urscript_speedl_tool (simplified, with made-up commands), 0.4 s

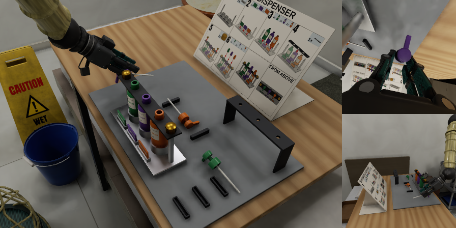R -137 564 806, 66 70 28, -38 0 92, 29. Camera 653, 0 69 73, 100 0 0

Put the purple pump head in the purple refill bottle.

speedl(in_tool([-0.093, -0.033, -0.099, -0.04, 0.66, -0.06]), a=5)
rq_move(255)
